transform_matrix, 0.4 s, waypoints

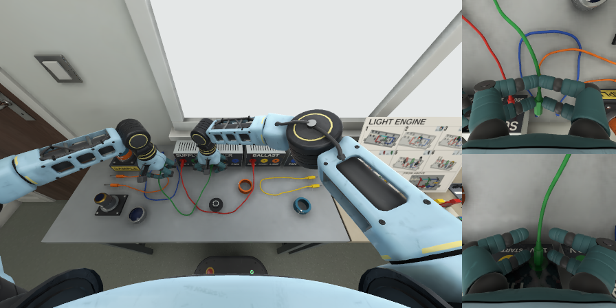R 482 83 32, 1 0 -100, -1 100 0, 25, tips 19 -21 109, 19 20 109, -19 20 109, -19 -20 109. L 433 267 70, 0 0 -100, 0 100 0, 0, tips 19 4 106, 19 -5 106, -19 -11 106, -19 11 107. Base. Head 0 52. Camera 130 2 591, 61 0 -79, 0 -100 0
right matrix: -1.000 -0.012 0.010 0.482 -0.012 1.000 -0.003 0.083 -0.010 -0.003 -1.000 0.032; gripper: 0.025; thumb: 0.019 -0.021 0.109; index: 0.019 0.020 0.109; middle: -0.019 0.020 0.109; ring: -0.019 -0.020 0.109
left matrix: -1.000 -0.001 0.005 0.433 -0.001 1.000 -0.002 0.267 -0.005 -0.002 -1.000 0.070; gripper: 0.000; thumb: 0.019 0.004 0.106; index: 0.019 -0.005 0.106; middle: -0.019 -0.011 0.106; ring: -0.019 0.011 0.107
base: 0.000 0.000 0.000
head: -0.002 0.906

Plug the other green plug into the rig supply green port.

right matrix: -1.000 -0.012 0.011 0.470 -0.012 1.000 -0.003 0.077 -0.011 -0.003 -1.000 0.057; gripper: 0.023; thumb: 0.019 -0.020 0.110; index: 0.019 0.019 0.109; middle: -0.019 0.019 0.109
left matrix: -1.000 -0.001 0.001 0.433 -0.001 1.000 -0.002 0.241 -0.001 -0.002 -1.000 0.065; thumb: 0.019 -0.007 0.096; index: 0.019 0.012 0.089; middle: -0.019 0.008 0.088; ring: -0.019 -0.009 0.088
head: -0.004 0.906
